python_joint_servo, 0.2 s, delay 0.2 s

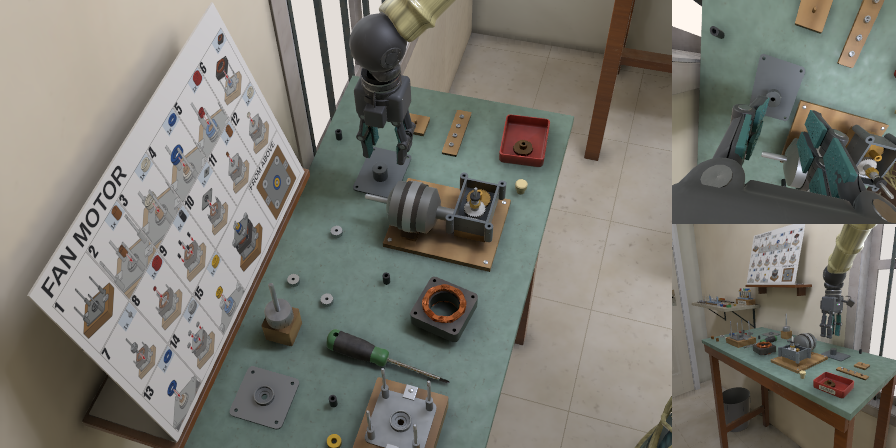R joints 109 30 48 90 -69 -59 -42, 819 -164 109, -1 0 -100, -100 1 1, 48. Torso joints 718. Camera 446 786 1278, 27 -53 -80, -93 -34 -9
arm.servo_j([1.908, 0.516, 0.833, 1.566, -1.212, -1.037, -0.729])
arm.gripper.move(0.048)
torso.move(0.718)

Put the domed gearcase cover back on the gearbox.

arm.servo_j([1.848, 0.496, 0.833, 1.496, -1.233, -1.013, -0.747])
